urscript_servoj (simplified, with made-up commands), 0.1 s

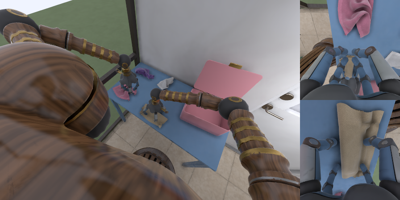R joints -9 69 -110 83 71 -68 -33, 446 250 809, -3 1 -100, -68 73 3, 115, tips 0 -67 179, 67 0 179, 0 67 179, -68 0 179. L joints 83 101 -124 125 78 -56 -93, 450 489 969, 0 0 -100, 70 71 0, 23, tips 0 21 179, 22 0 179, 0 -21 179, -22 0 179. Torso joints 459. Base. Head 35 58. Camera 92 45 1684, 43 30 -85, 57 -82 0
right: servoj([-0.1638, 1.2009, -1.9232, 1.4510, 1.2473, -1.1859, -0.5809])
right: rq_move(105)
right: set_thumb([0.000, -0.067, 0.179])
right: set_index([0.067, 0.000, 0.179])
right: set_middle([0.000, 0.067, 0.179])
right: set_ring([-0.068, 0.000, 0.179])
left: servoj([1.4571, 1.7548, -2.1652, 2.1746, 1.3686, -0.9799, -1.6283])
left: rq_move(225)
left: set_thumb([0.000, 0.021, 0.179])
left: set_index([0.022, 0.000, 0.179])
left: set_middle([0.000, -0.021, 0.179])
left: set_ring([-0.022, 0.000, 0.179])
set_torso([0.459])
set_base([0.000, 0.000, 0.0000])
set_head([0.6125, 1.0118])

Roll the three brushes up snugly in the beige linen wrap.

right: servoj([-0.1649, 1.1983, -1.9221, 1.4447, 1.2552, -1.1877, -0.5889])
right: rq_move(118)
right: set_thumb([0.000, -0.062, 0.179])
right: set_index([0.062, 0.000, 0.179])
right: set_middle([0.000, 0.062, 0.179])
right: set_ring([-0.064, 0.000, 0.179])
set_base([0.000, 0.000, 0.0001])
set_head([0.6107, 1.0119])
